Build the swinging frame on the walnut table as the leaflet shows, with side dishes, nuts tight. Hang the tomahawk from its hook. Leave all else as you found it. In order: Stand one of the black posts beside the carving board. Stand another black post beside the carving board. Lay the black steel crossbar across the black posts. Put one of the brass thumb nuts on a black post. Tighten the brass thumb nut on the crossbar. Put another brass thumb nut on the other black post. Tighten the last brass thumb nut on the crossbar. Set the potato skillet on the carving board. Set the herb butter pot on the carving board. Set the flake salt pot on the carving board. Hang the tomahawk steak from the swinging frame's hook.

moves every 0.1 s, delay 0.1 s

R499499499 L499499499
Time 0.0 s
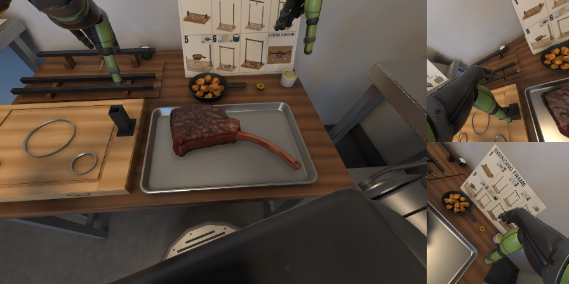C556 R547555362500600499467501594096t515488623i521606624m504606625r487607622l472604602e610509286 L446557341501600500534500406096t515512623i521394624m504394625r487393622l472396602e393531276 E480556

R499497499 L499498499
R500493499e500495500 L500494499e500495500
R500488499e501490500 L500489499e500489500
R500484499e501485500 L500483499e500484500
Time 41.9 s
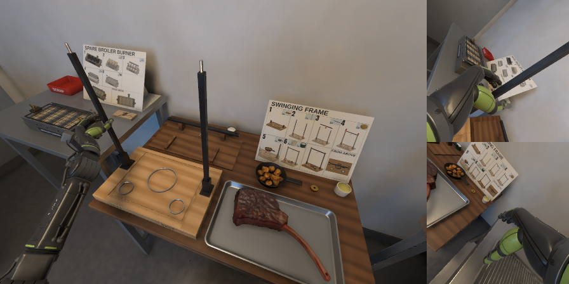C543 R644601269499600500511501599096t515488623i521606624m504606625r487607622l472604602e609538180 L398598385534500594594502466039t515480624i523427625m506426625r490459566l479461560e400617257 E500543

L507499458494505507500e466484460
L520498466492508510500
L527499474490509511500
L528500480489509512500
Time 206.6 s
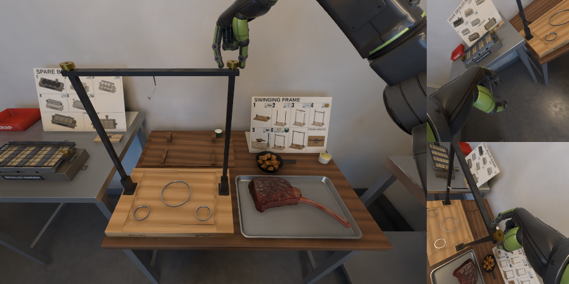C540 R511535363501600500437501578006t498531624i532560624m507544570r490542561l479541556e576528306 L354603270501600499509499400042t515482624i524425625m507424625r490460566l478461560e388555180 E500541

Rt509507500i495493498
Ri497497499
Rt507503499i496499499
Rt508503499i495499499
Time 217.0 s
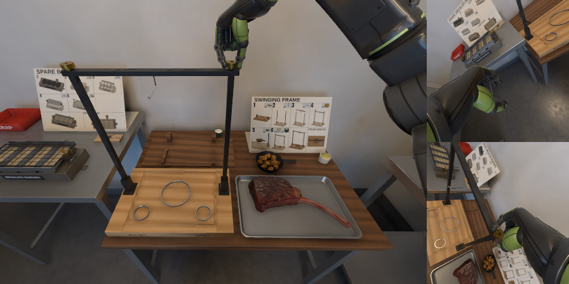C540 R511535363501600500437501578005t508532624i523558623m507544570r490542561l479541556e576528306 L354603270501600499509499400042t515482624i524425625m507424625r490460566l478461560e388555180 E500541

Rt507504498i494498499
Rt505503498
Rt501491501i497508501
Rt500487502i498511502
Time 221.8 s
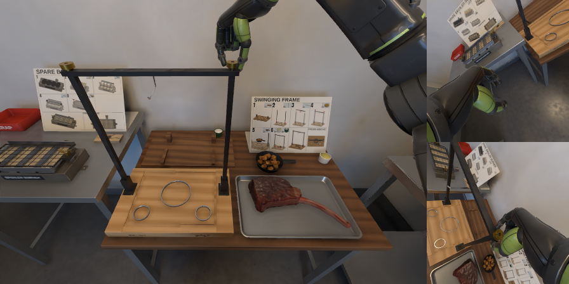C541 R511535364501600500437500578019t507523624i523569625m507544570r490542561l479541556e576528306 L354603270501600499509499400042t515482624i524425625m507424625r490460566l478461560e388555180 E500541

Rt493509500i506492499
Rt502510500i498491499
Rt508511500i494489498
Rt510507500i495492498
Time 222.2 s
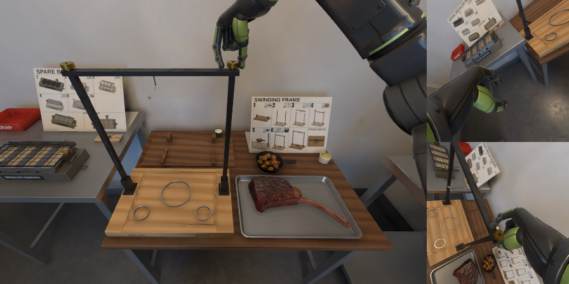C540 R511535363501600500437501578003t499533624i530558624m507544570r490542561l479541556e576528306 L354603270501600499509499400042t515482624i524425625m507424625r490460566l478461560e388555180 E500541

R501500499i497496499
Rt508503499i497498499
Rt508503499i495499499
Rt509503498i494499498
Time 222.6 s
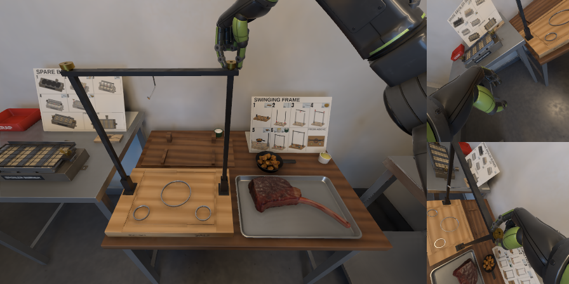C540 R511535363501600501437500578002t503533624i527555624m507544570r490542561l479541556e576528306 L354603270501600499509499400042t515482624i524425625m507424625r490460566l478461560e388555180 E500541

Rt510504498i494499498
Rt508504498i494499499
Rt507503498i494499499
Rt506502499
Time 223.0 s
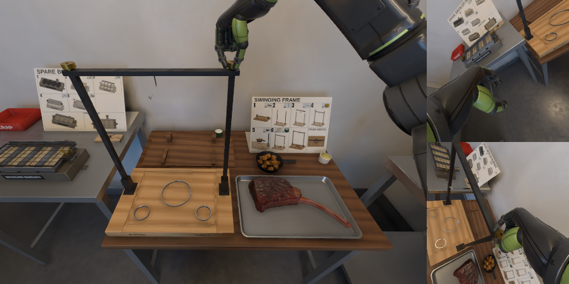C540 R510535363501600500437501578001t514535623i520557623m507544570r490542561l479541556e576528306 L354603270501600499509499400042t515482624i524425625m507424625r490460566l478461560e388555180 E500541

Rt501491501i496509502
Rt499487502i497511502
Rt499487502i498512502
Rt497492501i501508501
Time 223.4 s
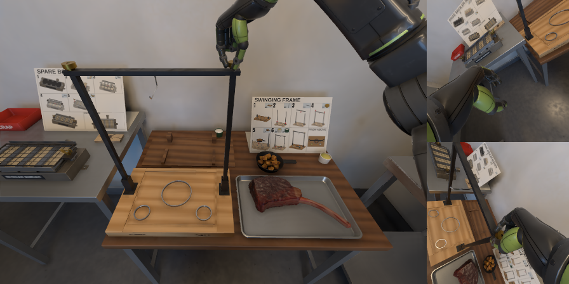C540 R511535363501600500437500577013t516526624i516565625m507544570r490542561l479541556e576528306 L355603270501600499509499400042t515482624i524425625m507424625r490460566l478461560e388555180 E500541

Rt490498500i508502500
Rt484504500i514496500
Rt483509500i516492500
Rt490509500i509492500
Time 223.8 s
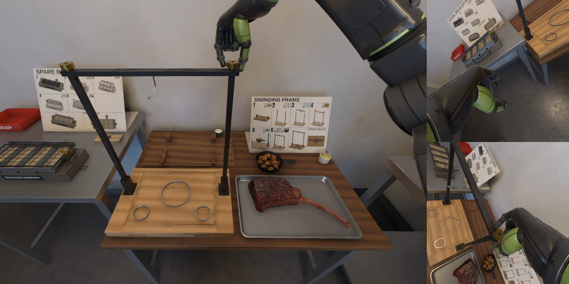C541 R511535363501600500437500578017t504524624i526567625m507544570r490542561l479541556e576528306 L354603270501600499509499400042t515482624i524425625m507424625r490460566l478461560e388555180 E500541

Rt499510500i501491499
Rt507510499i495490497
Rt509510499i494490497
Rt508505500i496495499
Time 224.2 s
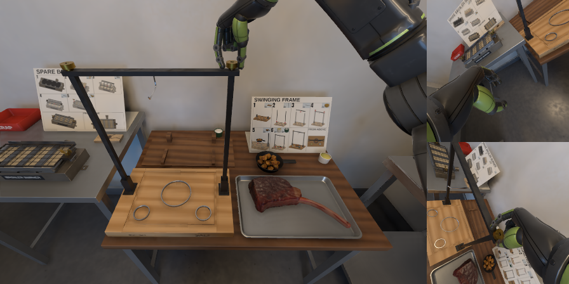C540 R511535363501600500437501578000t501535624i529555623m507544570r490542561l479541556e576528306 L354603270501600499509499400042t515482624i524425625m507424625r490460566l478461560e388555180 E500541

Rt507503499i497498499
Rt508503499i496498499
Rt508503498i495499498
Rt509503498i494499498
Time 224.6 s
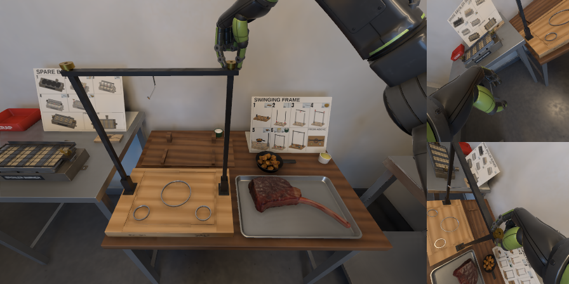C540 R511535363501600500437500578002t506533624i526556624m507544570r490542561l479541556e576528306 L354603270501600499509499400042t515482624i524425625m507424625r490460566l478461560e388555180 E500541

Rt508503498i494500499
Rt507503498i494499499
Rt506503499i495499500
hold
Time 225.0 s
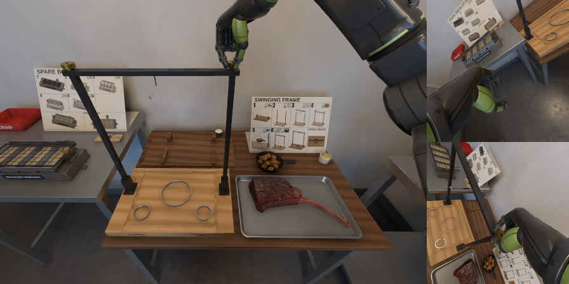C540 R510535363501600500437501577000t516536622i519556622m507544570r490542561l479541556e576528306 L354603270501600499509499400042t515482624i524425625m507424625r490460566l478461560e388555180 E500541

Rt500489502i497511502
Rt498485502i497514502
hold
Rt492494500i504506500
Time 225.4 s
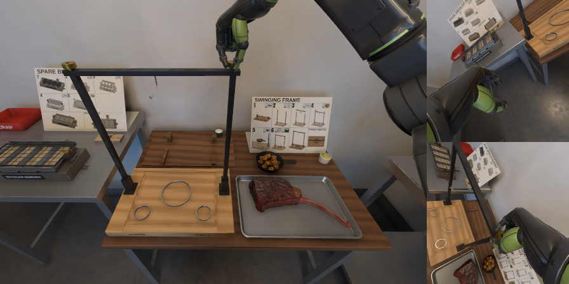C540 R511535363501600501437500578018t516524624i515569625m507544570r490542561l479541556e576528306 L354603270501600499509499400042t515482624i524425625m507424625r490460566l478461560e388555180 E500541

Rt486501500i512498500
Rt482507500i516493500
Rt487509500i512491500
Rt496509500i505491500
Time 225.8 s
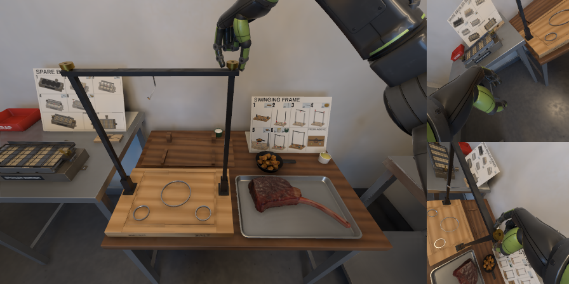C541 R511535363501600500437500578014t500526624i529565625m507544570r490542561l479541556e576528306 L354603270501600499509499400042t515482624i524425625m507424625r490460566l478461560e388555180 E500541

Rt504510500i498491499
Rt508510499i494490497
Rt509506500i495493498
Ri496497499
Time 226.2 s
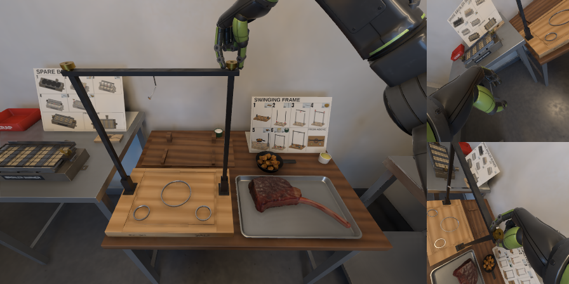C540 R511535363501600500437501578000t501535624i528554623m507544570r490542561l479541556e576528306 L354603270501600499509499400042t515482624i524425625m507424625r490460566l478461560e388555180 E500541

Rt507503499i496499499
Rt508503499i495499499
Rt510503498i495499498
Rt510504498i494498498
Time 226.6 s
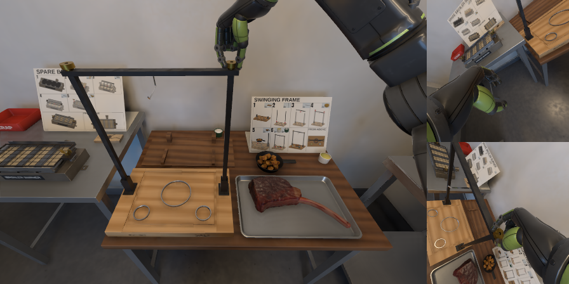C540 R511535363501600500437501578004t505532624i525557624m507544570r490542561l479541556e576528306 L354603270501600499509499400042t515482624i524425625m507424625r490460566l478461560e388555180 E500541

Rt509504498i494498499
Rt506503498i494498499
Rt505502499
Rt500490501i496508501
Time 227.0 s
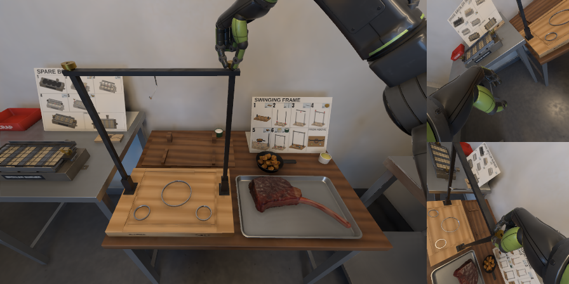C540 R510535363501600500437501577000t516536622i518558623m507544570r490542561l479541556e576528306 L354603270501600499509499400042t515482624i524425625m507424625r490460566l478461560e388555180 E500541

Rt499487502i497511502
Rt499487502i498512502
Rt496493501i502507501
Rt489499500i510501500
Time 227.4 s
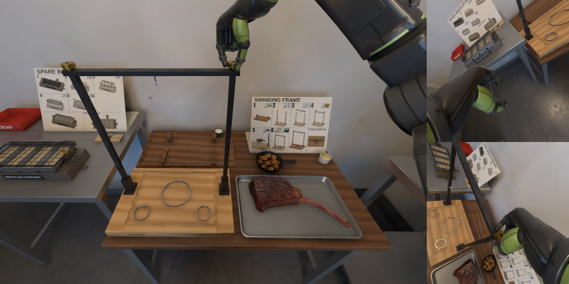C540 R511535363501600501437500578019t516523624i515569625m507544570r490542561l479541556e576528306 L354603270501600499509499400042t515482624i524425625m507424625r490460566l478461560e388555180 E500541

Rt483505500i515494500
Rt484509500i515491500
Rt491509500i507491499
Rt501510499i500491498
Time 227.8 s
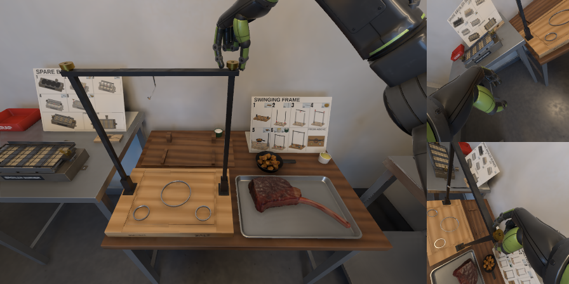C540 R511535363501600500437500578011t498528624i532563626m507544570r490542561l479541556e576528306 L354603270501600499509499400042t515482624i524425625m507424625r490460566l478461560e388555180 E500541

Rt507510499i494490497
Rt509510499i494491498
Rt508505500i496496499
Rt507503500i497498499
